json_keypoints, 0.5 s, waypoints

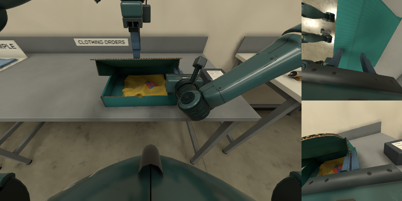R 494 -105 146, 99 2 -10, 2 -100 -3, 2. L 477 45 233, 1 0 -100, 100 3 1, 54. Base. Head 0 45. Camera 111 0 362, 71 0 -71, 0 -100 0
{"right": {"points": [374.9, -106.9, 158.1, 494.1, -93.6, 146.4, 494.5, -115.8, 145.8]}, "left": {"points": [475.7, 45.2, 353.2, 514.0, 46.5, 233.5, 439.8, 44.2, 232.8]}, "base": [0.0, 0.0, 0.000], "head": [-0.001, 0.787]}

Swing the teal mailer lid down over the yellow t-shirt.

{"right": {"points": [376.2, -105.9, 159.9, 495.4, -94.5, 147.0, 495.5, -114.7, 146.3]}, "left": {"points": [472.4, 44.9, 337.3, 510.8, 46.4, 217.6, 436.2, 44.2, 216.9]}}
